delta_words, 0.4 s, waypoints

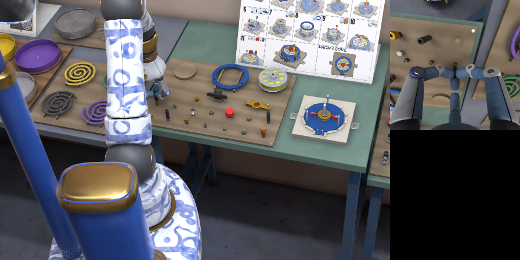R -249 1279 1408, 0 100 1, -73 0 69, 5, tips 0 -11 132, 9 5 131, -9 5 132. Base. Camera 1317, -7 71 70, 99 10 0

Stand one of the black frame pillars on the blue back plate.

R right 41 up 37 near 12 close 5t500504497i494497496m506497496 B500500500
